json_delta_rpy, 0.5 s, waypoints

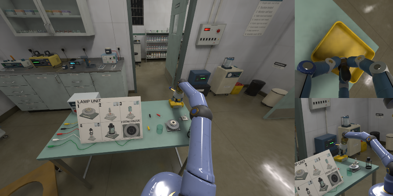R 768 -151 893, 38 -8 -92, 21 -96 17, 14, tips 0 -15 146, 12 7 146, -15 8 146. Camera 28 149 1467, 81 -2 -59, -3 -100 0

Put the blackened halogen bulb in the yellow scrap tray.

{"arm": {"position": {"x": 5.2, "y": -1.3, "z": -12.6}, "rotation": {"roll": -0.3, "pitch": -0.5, "yaw": 0.0}, "grip": 0.00, "thumb": {"thumb_x": 0.0, "thumb_y": 18.0, "thumb_z": -9.0}, "index": {"index_x": -21.0, "index_y": -14.0, "index_z": -14.0}, "middle": {"middle_x": 23.0, "middle_y": -13.0, "middle_z": -16.0}}}
